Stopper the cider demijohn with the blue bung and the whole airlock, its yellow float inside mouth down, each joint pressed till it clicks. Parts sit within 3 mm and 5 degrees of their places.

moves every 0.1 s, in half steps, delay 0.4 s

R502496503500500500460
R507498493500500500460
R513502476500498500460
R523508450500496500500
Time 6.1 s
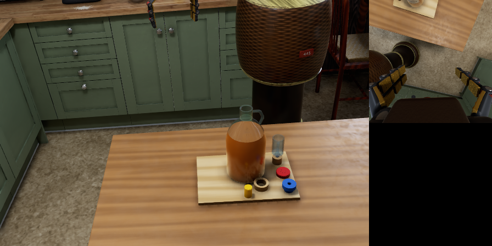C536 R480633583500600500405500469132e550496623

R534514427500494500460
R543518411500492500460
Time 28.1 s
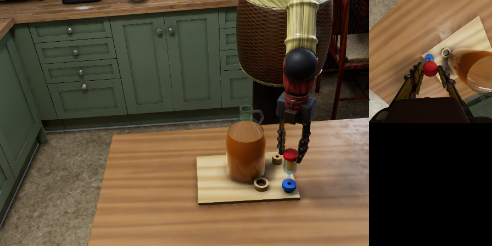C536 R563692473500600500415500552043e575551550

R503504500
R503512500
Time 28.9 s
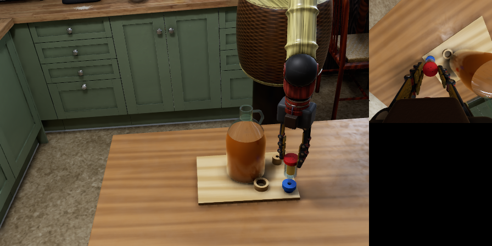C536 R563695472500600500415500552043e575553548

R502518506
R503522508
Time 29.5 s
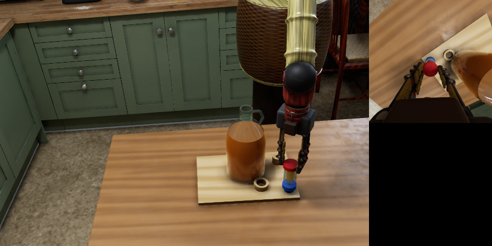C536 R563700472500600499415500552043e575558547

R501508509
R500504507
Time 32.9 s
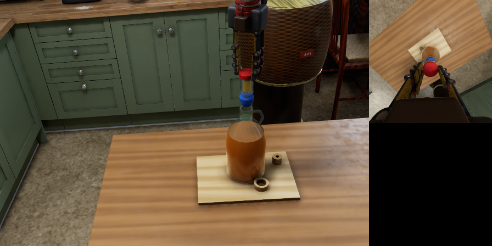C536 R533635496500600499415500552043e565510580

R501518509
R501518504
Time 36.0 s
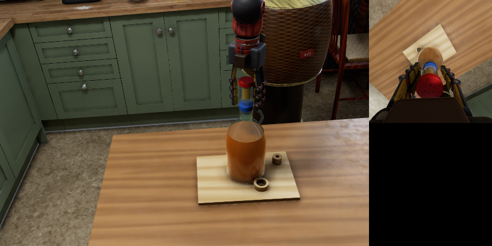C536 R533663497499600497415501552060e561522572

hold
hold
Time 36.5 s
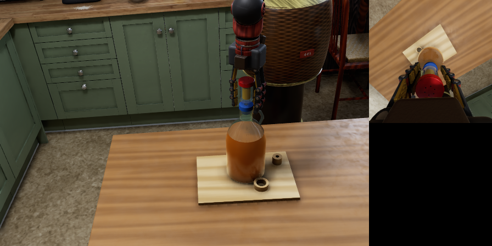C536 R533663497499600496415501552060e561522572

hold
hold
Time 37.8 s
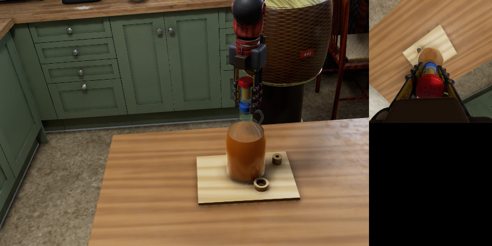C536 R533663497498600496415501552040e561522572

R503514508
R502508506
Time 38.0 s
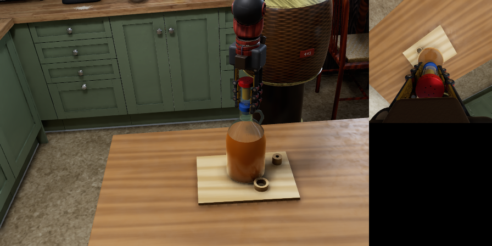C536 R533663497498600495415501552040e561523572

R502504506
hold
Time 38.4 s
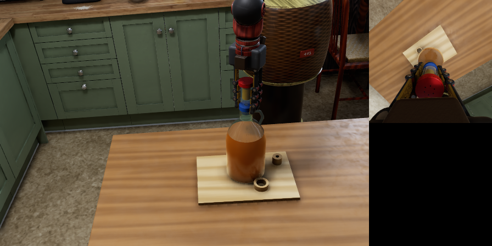C536 R533663497498600495415501552040e561523571

R502496503
R502494503
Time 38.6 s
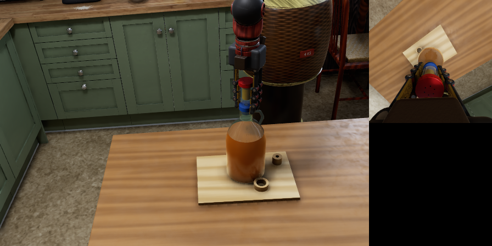C536 R533663497499600496415501552040e561523572

R502492503
hold
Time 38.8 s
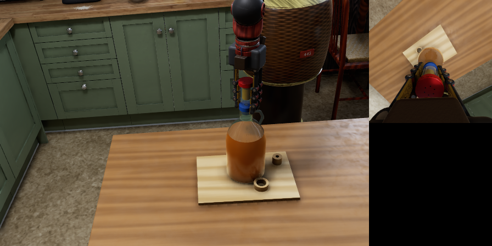C536 R533663497499600496415501552040e561523572

hold
hold
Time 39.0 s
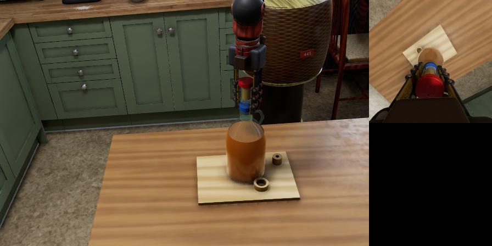C536 R533663497499600496415501552040e561522572

R501494504
R502498503500500500518
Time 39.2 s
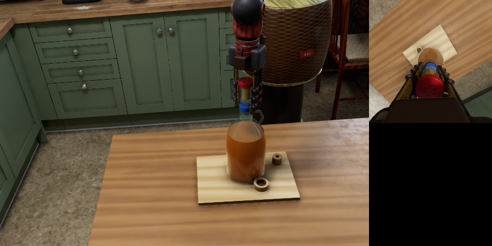C536 R533663497499600496415501552040e561522572

hold
hold
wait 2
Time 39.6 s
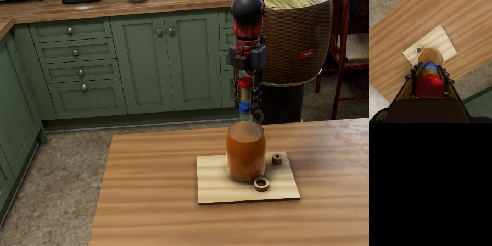C536 R533663497499600496415501552040e561522572

hold
hold
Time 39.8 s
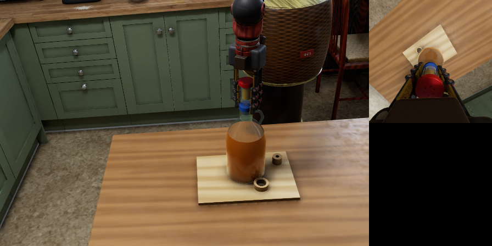C536 R533663497499600496415501552040e561522572

hold
R501494504500500500522
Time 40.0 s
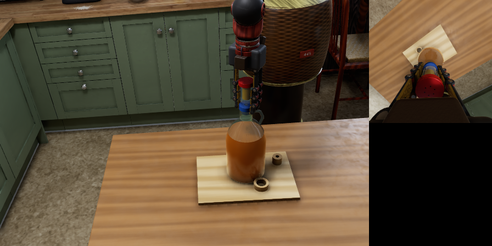C536 R533663497499600496415501552042e561522572

R501480504
R501462502
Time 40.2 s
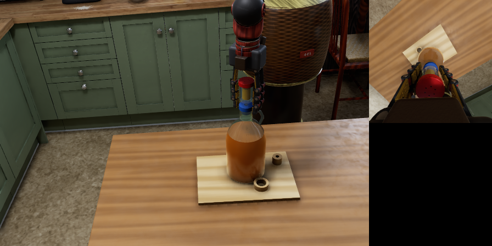C536 R533663497499600496415501552058e561522572

R501438502
R502420503
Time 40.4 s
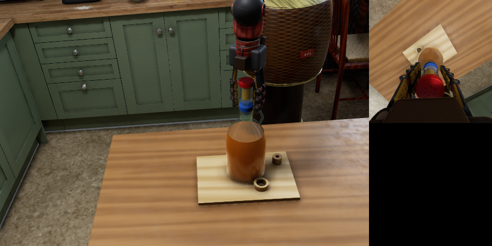C536 R533663497499600496415501552059e561522572

R501404502
R502402506
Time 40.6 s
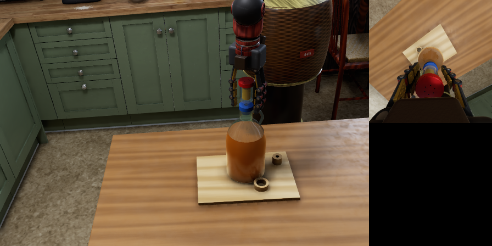C536 R533662497499600496415501552068e562522572

R508408521
R513418540
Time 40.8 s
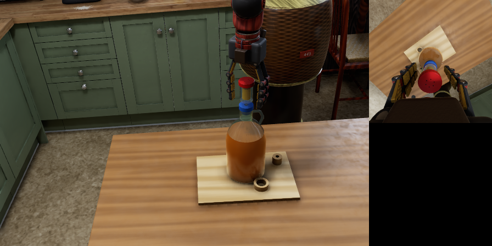C536 R533654497499600496415501552080e563516576

R520442559
R525466570
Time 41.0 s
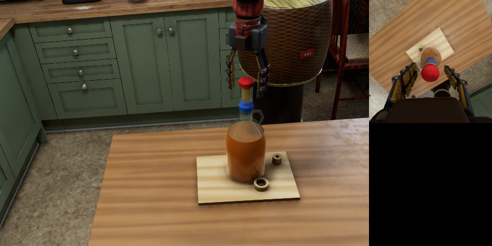C536 R533646497499600496415501552080e564513578

R522482560
R515488539
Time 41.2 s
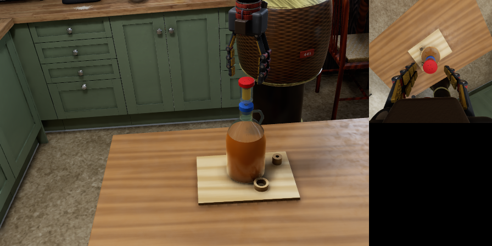C536 R533636499499600496415501552080e566508583

R505494518
hold
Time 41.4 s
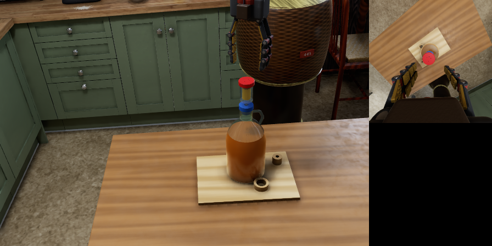C536 R535630505499600496415501552080e568503590

R501498502
hold
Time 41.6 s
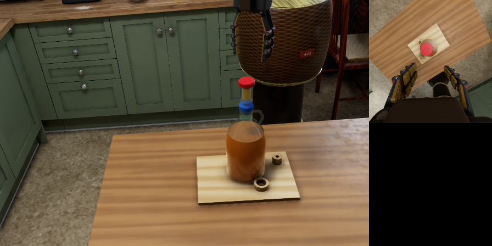C536 R538628512498600495415501552080e570499595

hold
hold
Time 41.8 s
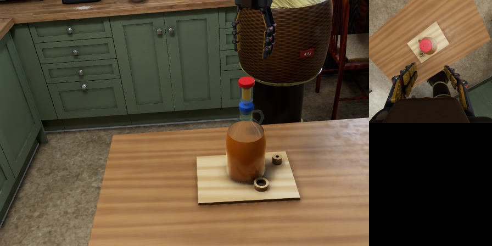C536 R538627514499600496415501552080e571499596

R502496506
R503496505
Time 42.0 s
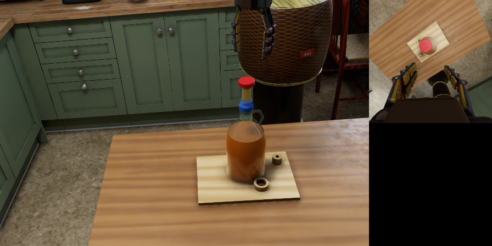C536 R538628513499600496415501552080e571499596

hold
R502496503
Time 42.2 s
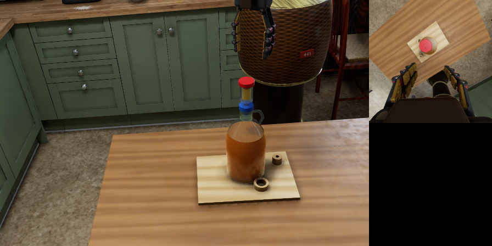C536 R538627514499600496415501552080e571498597

hold
hold
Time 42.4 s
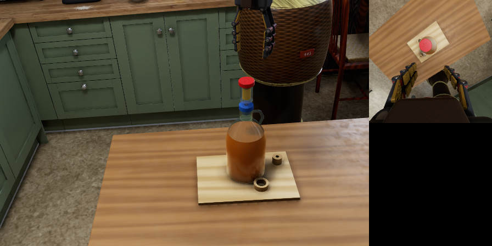C536 R539627514499600496415501552080e571498597

hold
hold
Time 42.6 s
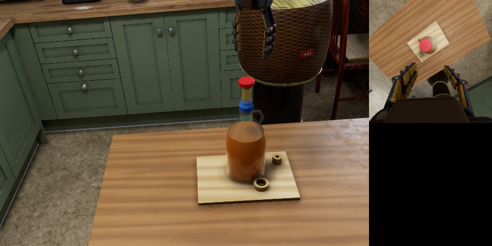C536 R539627514499600496415501552080e571498597

hold
hold
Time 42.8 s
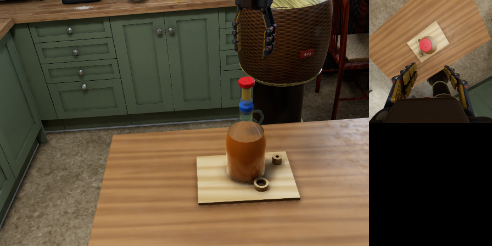C536 R539627514499600496415501552080e571498597

hold
hold
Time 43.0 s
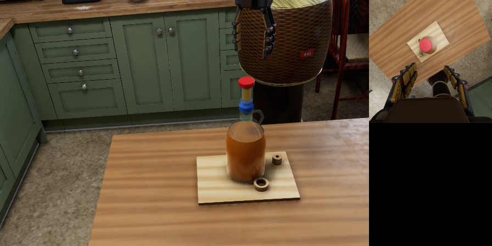C536 R539627514499600496415501552080e571498597

hold
hold
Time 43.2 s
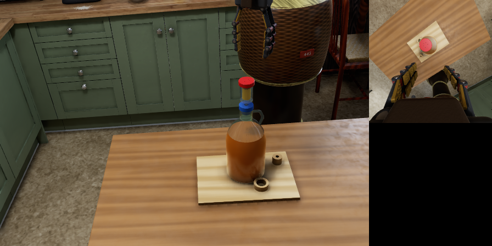C536 R539627514499600496415501552080e571498597

done
